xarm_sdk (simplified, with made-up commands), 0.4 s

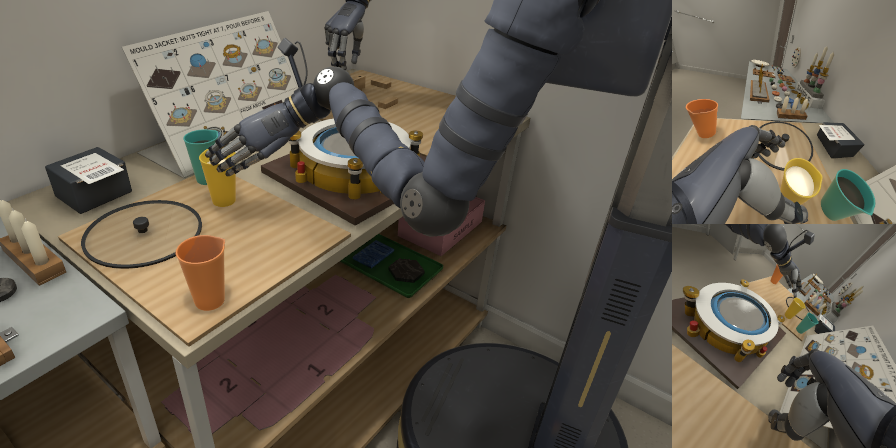R 600 -268 973, 0 0 -100, 14 99 0, 40, tips 14 19 124, 24 74 125, 6 75 125, -10 40 66, -21 39 60. L 592 204 948, 76 -10 -64, -13 -99 0, 87, tips 15 4 124, 21 -98 126, 4 -98 125, -13 -97 122, -28 -98 106. Base. Camera -28 913 1396, 41 -72 -56, -87 -49 -1
right.set_servo_cartesian([599.9, -268.3, 973.4, -180.0, 0.0, 171.8])
right.set_gripper_position(358)
right.move_thumb(14.3, 19.0, 123.9)
right.move_index(23.7, 74.2, 125.4)
right.move_middle(6.1, 74.5, 124.9)
right.move_ring(-9.9, 40.3, 66.1)
right.move_little(-21.0, 38.7, 60.0)
left.set_servo_cartesian([592.2, 203.6, 948.1, -179.8, -50.0, -7.5])
left.set_gripper_position(769)
left.move_thumb(15.0, 4.2, 124.2)
left.move_index(20.6, -97.8, 125.7)
left.move_middle(4.5, -97.5, 125.4)
left.move_ring(-12.6, -97.5, 121.5)
left.move_little(-27.9, -97.9, 105.7)
base.move(0.0, 0.0, 0.0)

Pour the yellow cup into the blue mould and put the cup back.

right.set_servo_cartesian([600.2, -268.3, 973.1, -180.0, 0.0, 171.8])
right.set_gripper_position(363)
right.move_thumb(14.0, 18.8, 123.9)
right.move_index(23.6, 74.1, 125.4)
right.move_middle(6.0, 74.6, 124.8)
right.move_ring(-9.9, 40.4, 66.1)
right.move_little(-20.8, 38.6, 60.1)
left.set_servo_cartesian([623.3, 200.1, 899.1, -179.8, -50.1, -7.5])
left.set_gripper_position(722)
left.move_thumb(15.0, -0.8, 124.2)
left.move_index(20.6, -94.8, 125.7)
left.move_middle(4.4, -93.5, 125.4)
left.move_ring(-12.6, -93.5, 121.5)
left.move_little(-27.9, -94.9, 106.7)
